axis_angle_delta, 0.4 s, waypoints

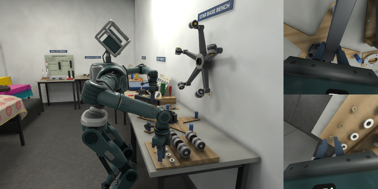R 259 -531 38, 1 0 -100, 62 78 1, 20. L 361 67 147, 0 0 -100, 42 91 0, 33. Base. Camera 53 -1190 500, 17 96 -23, 99 -17 0

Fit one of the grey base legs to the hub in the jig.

right position: 0.0 0.0 0.1; rotation: 0.10 -0.90 -0.42 0.1
left position: 1.5 -10.8 -0.1; rotation: 0.00 0.01 1.00 42.8; gripper: 0.0
base: 0.1 0.0 0.0
